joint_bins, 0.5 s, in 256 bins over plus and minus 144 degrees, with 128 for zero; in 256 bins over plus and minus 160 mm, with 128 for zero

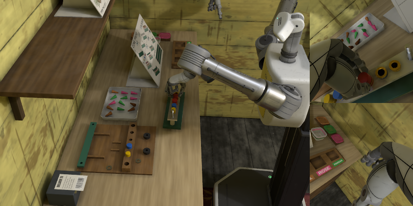R joints 72 134 -57 111 -93 86 -115, 347 -610 332, 0 0 -100, 42 -91 0, 104, tips 9 -10 133, 25 112 135, 7 113 135, -11 113 131. L joints 114 22 -108 120 62 -70 134, 528 -117 91, 0 -1 -100, -100 -4 0, 21, tips 15 -30 134, 26 -66 136, 7 -68 135, -11 -47 60. Torso joints 640. Base. Camera 447 1370 1189, 10 -78 -61, -99 -12 0

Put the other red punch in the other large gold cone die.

128 128 128 128 128 128 128 255 128 128 128 128 128 128 128 128 128 128 128 128 130 129 129 129 130 129 127 67 128 135 129 129 123 129 128 124 129 128 128 128 127 128 128 128
